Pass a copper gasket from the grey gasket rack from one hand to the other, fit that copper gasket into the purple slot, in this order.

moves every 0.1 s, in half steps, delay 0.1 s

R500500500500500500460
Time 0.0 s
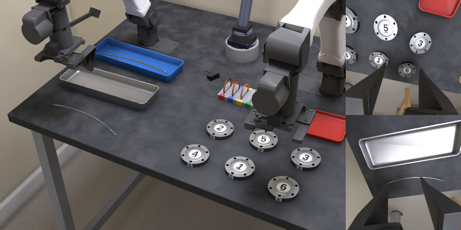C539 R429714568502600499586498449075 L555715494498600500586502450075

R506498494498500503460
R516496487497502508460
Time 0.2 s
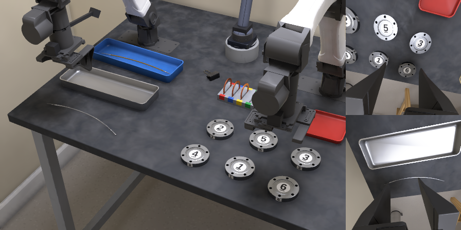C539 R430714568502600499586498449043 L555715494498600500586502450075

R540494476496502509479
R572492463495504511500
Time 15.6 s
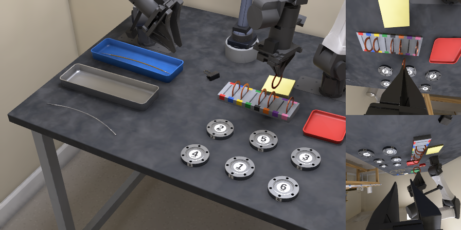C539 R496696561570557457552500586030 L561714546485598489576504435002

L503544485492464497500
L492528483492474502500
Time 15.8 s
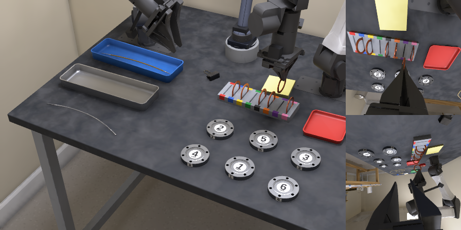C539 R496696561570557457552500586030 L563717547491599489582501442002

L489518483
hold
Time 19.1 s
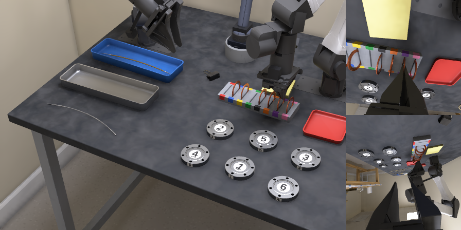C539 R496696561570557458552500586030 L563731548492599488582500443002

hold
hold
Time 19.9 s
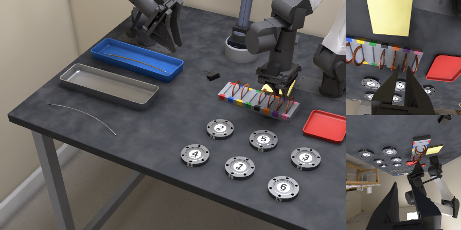C539 R496696561570557458552500586030 L561725546490599487582501443019

L527392496
L533410500
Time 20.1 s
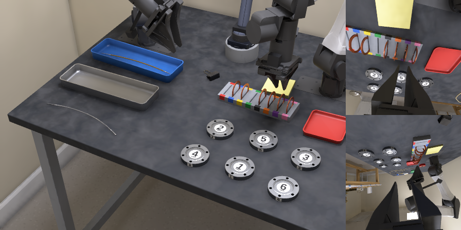C539 R496696561570557458552500586030 L561717545488598486583502444019

L535436509
L532462514
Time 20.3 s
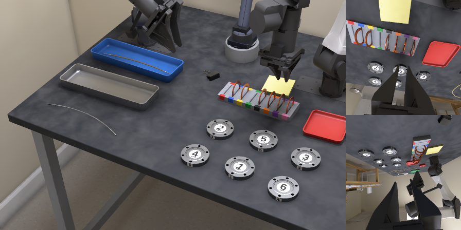C539 R496696561570557458552500586030 L562712543488598486583502444019

hold
hold
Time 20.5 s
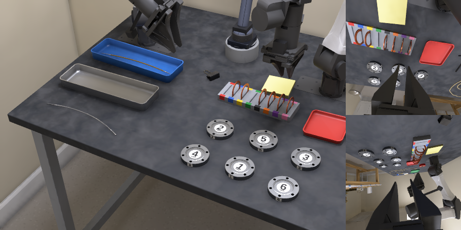C539 R496696561570557458552500586030 L564711544491599487583500444019

hold
hold
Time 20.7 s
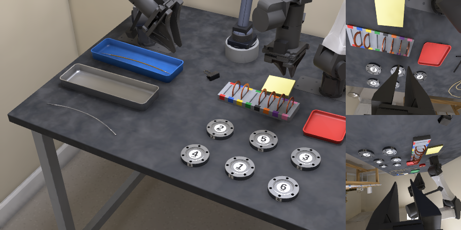C539 R496696561570557458552500586030 L565711545492599488582500443019

hold
hold
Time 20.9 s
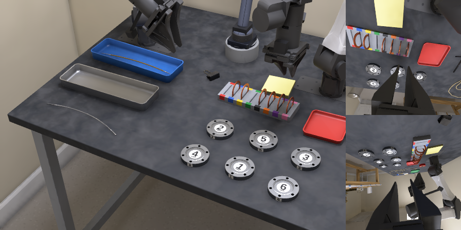C539 R496696561570557458552500586030 L565711545492599488582500443019

hold
hold
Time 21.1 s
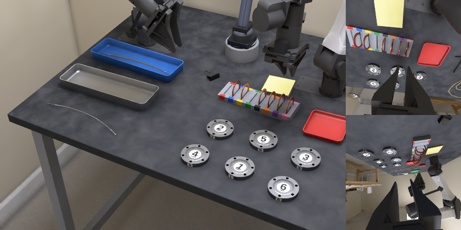C539 R496696561570557458552500586030 L565711545492599488582500443019

hold
hold
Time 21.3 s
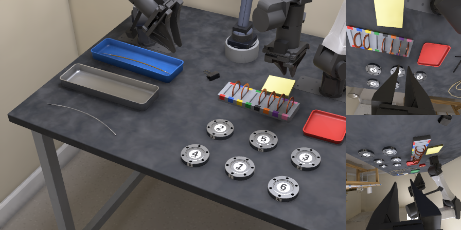C539 R496696561570557458552500586030 L565711545492599488582500443019

hold
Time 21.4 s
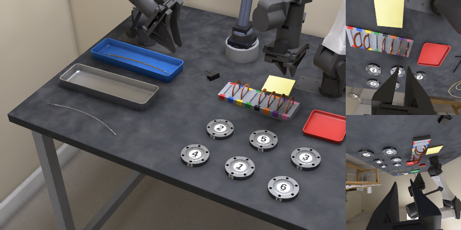C539 R496696561570557458552500586030 L565711545492599488582500443019

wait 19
L501486506
done
